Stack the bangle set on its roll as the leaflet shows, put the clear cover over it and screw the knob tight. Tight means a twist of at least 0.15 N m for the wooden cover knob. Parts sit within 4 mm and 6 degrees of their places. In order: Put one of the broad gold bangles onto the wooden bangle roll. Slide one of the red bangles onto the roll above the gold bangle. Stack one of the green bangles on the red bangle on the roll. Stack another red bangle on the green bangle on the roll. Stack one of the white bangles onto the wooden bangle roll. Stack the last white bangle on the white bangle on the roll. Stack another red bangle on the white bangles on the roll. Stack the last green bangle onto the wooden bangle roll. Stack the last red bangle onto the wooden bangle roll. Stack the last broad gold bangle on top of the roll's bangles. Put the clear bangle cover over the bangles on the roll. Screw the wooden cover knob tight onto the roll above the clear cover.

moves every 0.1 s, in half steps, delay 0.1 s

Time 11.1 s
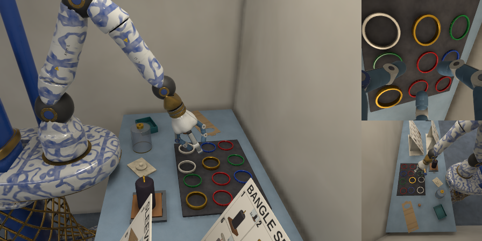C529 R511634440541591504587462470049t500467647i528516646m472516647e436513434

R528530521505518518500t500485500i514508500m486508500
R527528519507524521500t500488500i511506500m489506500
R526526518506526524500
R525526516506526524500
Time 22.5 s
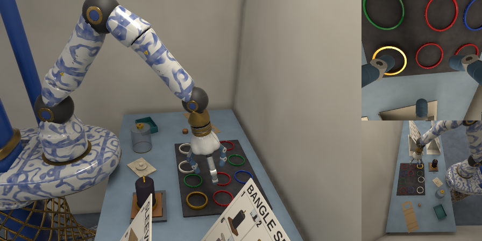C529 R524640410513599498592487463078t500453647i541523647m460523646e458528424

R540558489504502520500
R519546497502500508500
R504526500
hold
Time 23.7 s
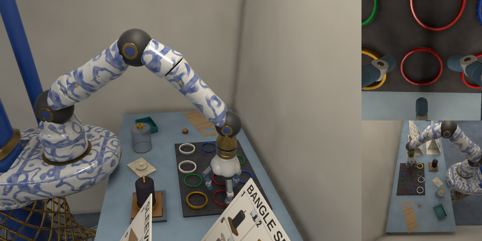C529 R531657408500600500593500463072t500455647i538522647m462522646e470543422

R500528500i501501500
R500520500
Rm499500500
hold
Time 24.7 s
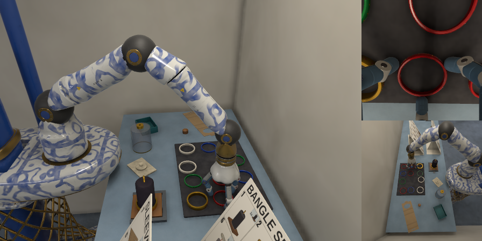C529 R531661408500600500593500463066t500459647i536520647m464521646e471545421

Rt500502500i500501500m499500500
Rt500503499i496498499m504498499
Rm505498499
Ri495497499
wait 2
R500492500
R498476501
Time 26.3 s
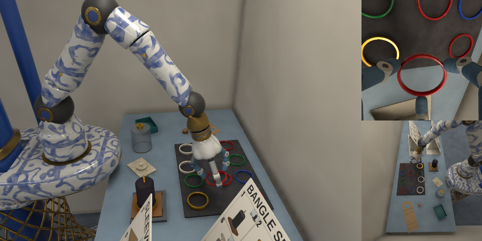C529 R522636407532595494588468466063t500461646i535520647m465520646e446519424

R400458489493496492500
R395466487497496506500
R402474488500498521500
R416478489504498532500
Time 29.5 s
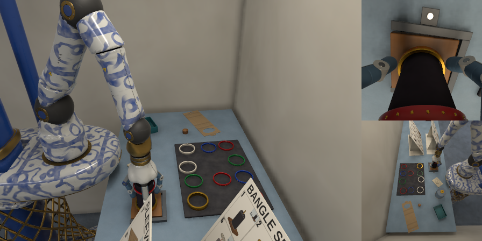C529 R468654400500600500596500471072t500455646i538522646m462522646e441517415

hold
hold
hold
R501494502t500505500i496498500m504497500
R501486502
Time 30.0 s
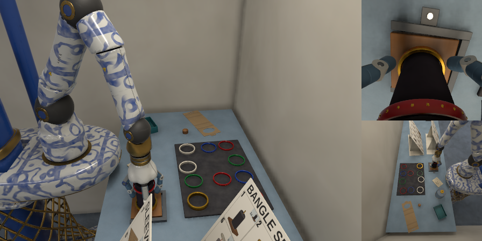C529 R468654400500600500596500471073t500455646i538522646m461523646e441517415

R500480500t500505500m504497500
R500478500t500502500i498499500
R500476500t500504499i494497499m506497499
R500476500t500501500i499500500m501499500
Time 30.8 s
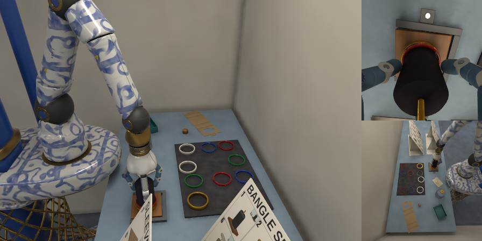C529 R468645400500600500596500471060t500461647i533519646m467519647e432512419

R500484500
R500486500
R500488500
R500488500
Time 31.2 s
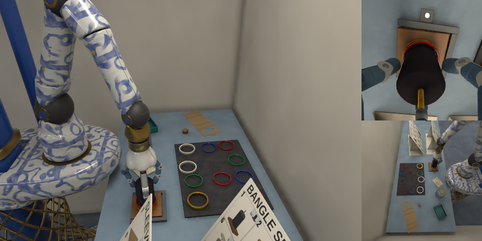C529 R468642400500600500596500471061t500461647i533519647m466519647e430511420

hold
hold
hold
R500488500
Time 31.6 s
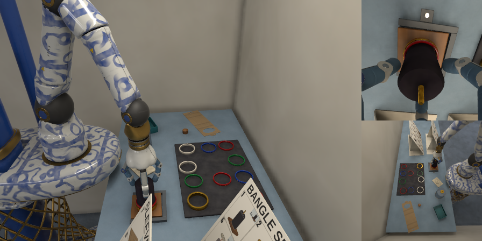C529 R468641400500600500596500471061t500461647i533519647m466519647e429510420

R500470500t500499500i501501500m499501500
R504446503
R512432509499500498500t500498500i502501500m498501500
R536444528499500494500t500497500i503502500m497501500
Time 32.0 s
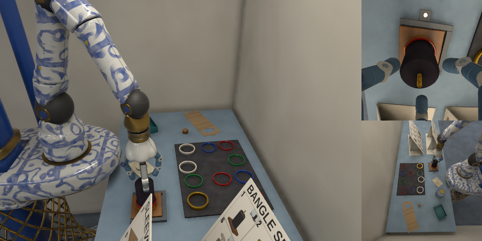C529 R469631401501600500596499471063t500460647i534520646m465520647e420507423

R564466549497498486500t500498500m498501500
R577496560496498477500t500496500i504502500m497502500
R575518561497500470500t500498500i502501500
R575532561500500470500t500496500i504502500m496503500
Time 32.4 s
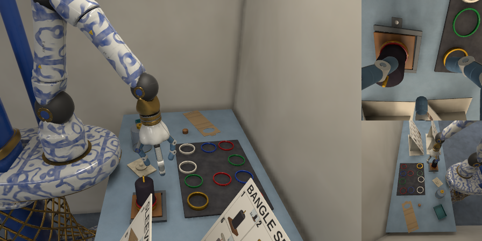C529 R484629412515599497595484472071t500456647i538522646m462522647e421507427

R581540563503498480500m497502500
R580548561504498500500
R575554557506498519500
R564560545505498529500
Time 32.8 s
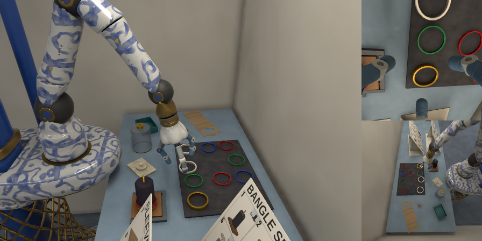C529 R500638425516599499595484473077t500454647i540523646m460523647e438514430

R548564533503500530500
R529558519500500521500
R512546509500500509500
R504526503
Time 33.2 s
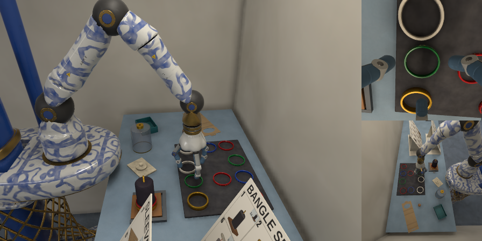C529 R507649430500600500596500473077t500453647i540523646m460523647e453523432

hold
hold
hold
hold
R500516496t500501500i499499500m501499500
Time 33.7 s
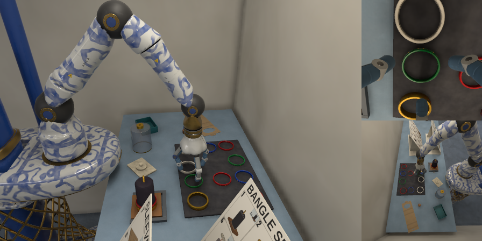C529 R507651430500600500596500473077t500453647i540523646m460523647e455526432

R500534491
R501542490
R502540495
R501530497
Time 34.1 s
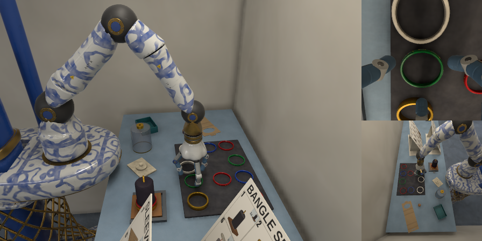C529 R507658428500600500596500473075t500454647i540523646m460523647e460530431

R500518500
R500508500
hold
hold
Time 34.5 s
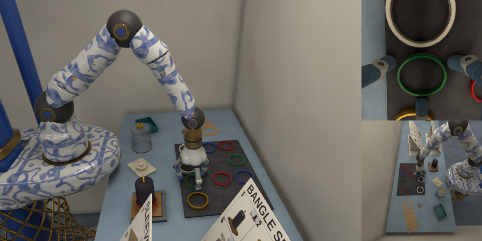C529 R507661428500600500596500473075t500454647i540523646m460523647e461531431

Rt500505500i496498500m505498500
hold
Rt500505500i496498500
Rt500505500i496498500m504497500
Rt500505500i496498500m504497500
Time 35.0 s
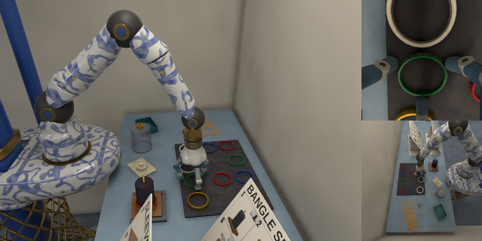C529 R507661428500600500596500473068t500457647i536521647m463522647e461531431

Rt500505500i496498500m504497500
Rt500501500i499500500m501499500
Rt500504499i496498499m504498499
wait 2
R500492500
R500476500
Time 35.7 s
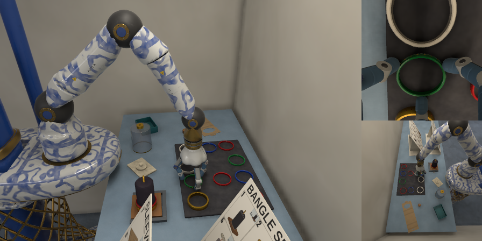C529 R507661428500600500596500473064t500459647i534519646m465520647e461531431

R496450497501500493500
R490428494500500484500
R480418488499500473500
R471416481498500467500
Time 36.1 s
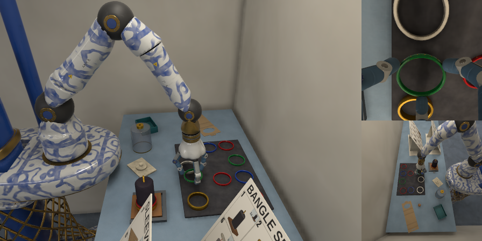C529 R506652428506600500596494473063t500460647i534519646m465520647e454524430

R457418471497500465500
R443422463495502471500
R431430454495502491500
R427442447496502514500
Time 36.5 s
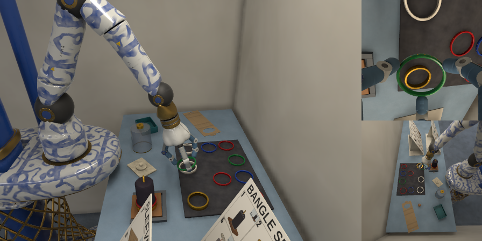C529 R498635422530595498592471473063t500460647i534519646m465521647e431510428

R428456444500502530500
R430466443501502536500
R423474440503500535500
R420486439504500532500
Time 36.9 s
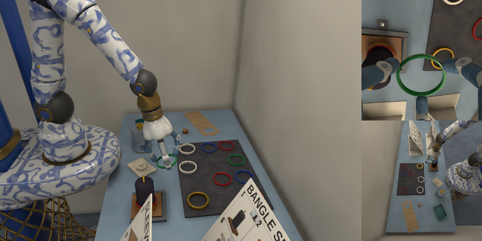C529 R483624411516599498595484472063t500460647i534519646m465520647e416506427

R434518452504500520500
R459550468501502511500
R482554485
R494538494499500503500
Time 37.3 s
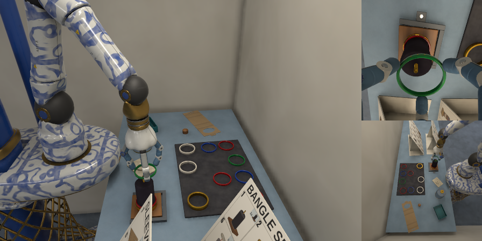C529 R469627401502600500596498472063t500460647i534519646m465521647e417506424

R500518500
R500506500
hold
hold
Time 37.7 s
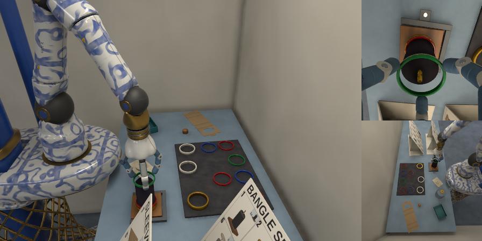C529 R468633400501600500596499472063t500460647i534519646m465521647e421507423

R498502501
R496506502
R496508502
R498506501
R500504500
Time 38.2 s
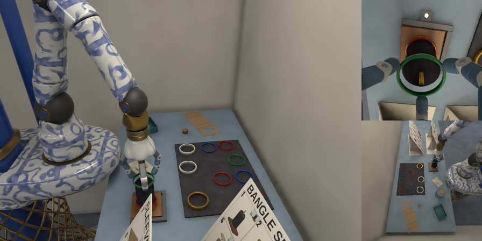C529 R468634401500600500596500472063t500460647i534519646m465521647e422508423

hold
hold
hold
R502506499
R502512499
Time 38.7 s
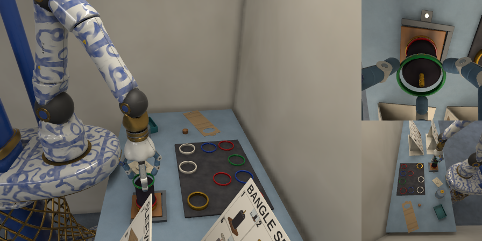C529 R468634401501600500596500472063t500460647i534519646m465521647e423508422

R502516499
R500518500
R500532500
R500548500
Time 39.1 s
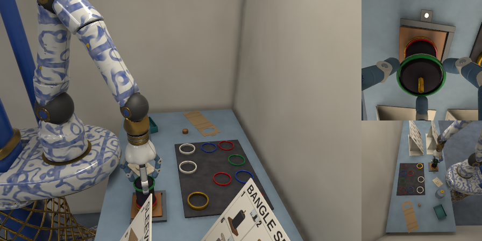C529 R468637401500600500596500472063t500460647i534519646m465521647e425509422

R500558500
R500558500
R498550501
R498538501t500502500i497499500m503498500
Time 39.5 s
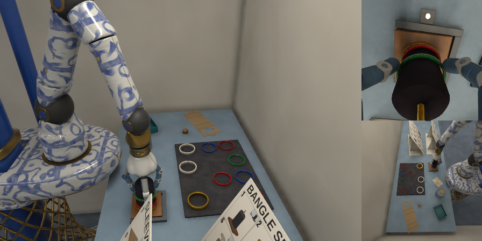C529 R468649401500600500596500472063t500460647i534519646m465521647e436514418

R500522500t500501500i499500500m501499500
R500506500t500499500i501500500m499500500
Rt500499500i501500500m499501500
Rt500498500i502501500m498501500
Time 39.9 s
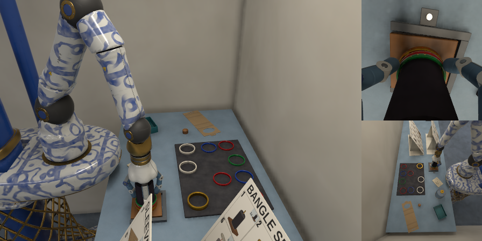C529 R468654401500600500596500472065t500459647i534520647m464521647e440516416

Rt500497500i502501500m498502500
Rt500496500i504503500m497502500
Ri504502500
hold
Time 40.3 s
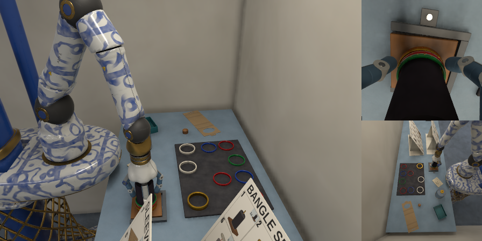C529 R468654401500600500596500472074t500455647i538522647m461523647e440516416

Rm499500500
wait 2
R500488500
R500472500
R500448500
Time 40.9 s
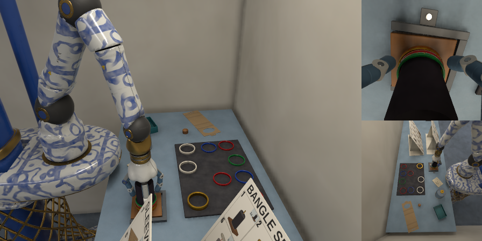C529 R468652401501600500596500472074t500454647i539522647m461523647e439516416

R500428500
R501410502
R507400505
R534414516498500496500
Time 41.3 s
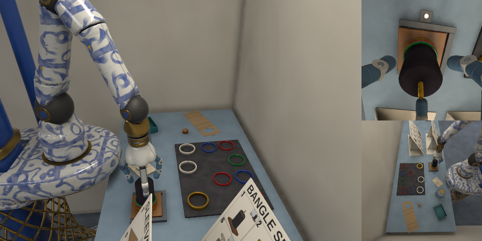C529 R468636401501600500596499472074t500454647i539522647m461523647e426509422

R561436528497500490500
R579470539497498481500
R581498542495498471500t500499500i501501500m499501500
R574512539494498464500
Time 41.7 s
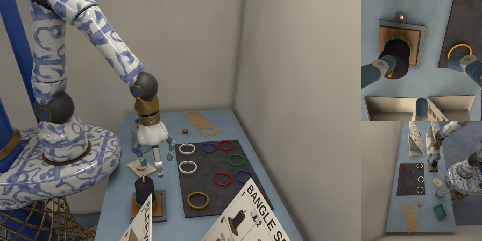C529 R483626408514599497595486473075t500454647i539523647m461523647e419507426

R566516537496498463500
R571520538499498464500
R582524541500498470500m499500500
R589526545502498483500i501500500
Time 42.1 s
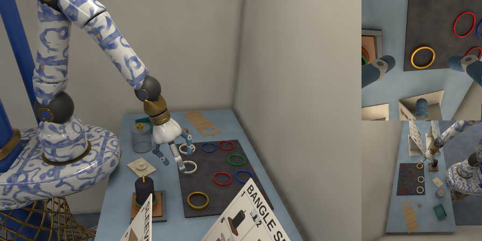C529 R497629415534594495590466474076t500453647i540523647m460523647e423508427

R592526547504498495500
R590526544507498512500
R583528539506498527500e591550507
R578532534505498534500e595560507
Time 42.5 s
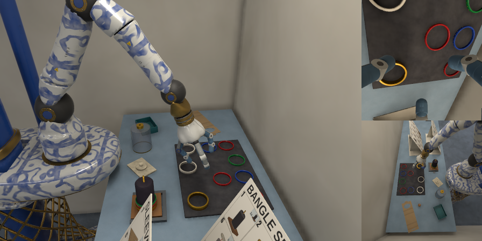C529 R518635425529596498592472474077t500453647i540523647m459523647e443517430

R572538531503498535500
R564548529502498533500
R555556525500500530500
R534554516501500518500
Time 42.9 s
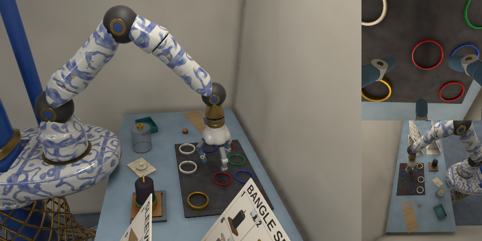C529 R529643431506600500597494475077t500453647i541523647m459523647e459529432

R516544507500500509500
R503524501
hold
hold
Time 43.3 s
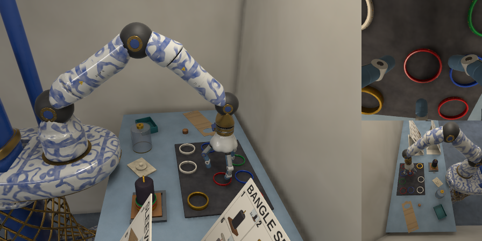C529 R532651432499600500597501475077t500453647i541523647m459523647e468540434

R500498500
R500502500501498497500t500501500i498499500m502499500
R503514496499488498500i499500500m501500500
R505528493500480500500
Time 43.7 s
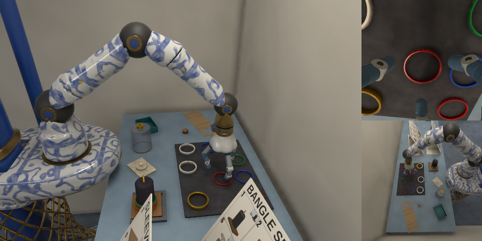C529 R532652432501600500597499476076t500454647i540523647m460523647e468539433

R505538493500480500500
R503538494500484500500
R501530497
R499522498
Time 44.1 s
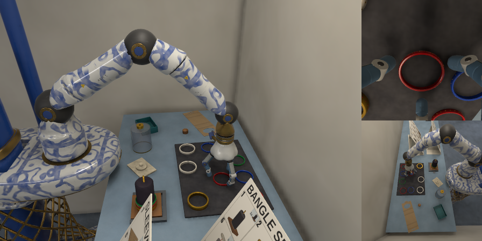C529 R533659431500600500599500489075t500454647i540523647m460523647e471544432

R500512500
hold
hold
Rt500503500i498499500m502498500
Rt500505500i496497500m504497500
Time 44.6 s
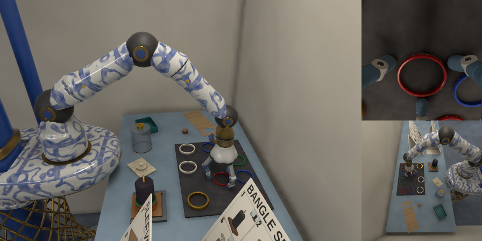C529 R533661431500600500599500489075t500454647i540523647m460523647e472545431

hold
Rt500505500i496497500m504498500
Rt500505500i496498500m505498500
Rt500505500i495498500m505498500
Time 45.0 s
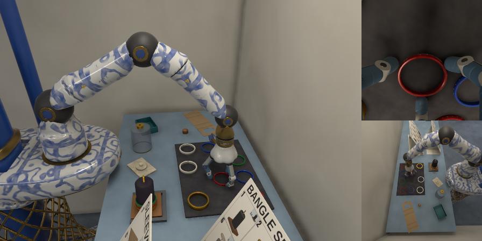C529 R533661431500600500599500489066t500458647i536520647m464521647e472545431

Rt500505500i500501500m500501500
Rt500501500i499500500m501499500
Rt500503499i495498499m505497499
hold
Ri495497499
Rm505498499
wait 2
R500492500
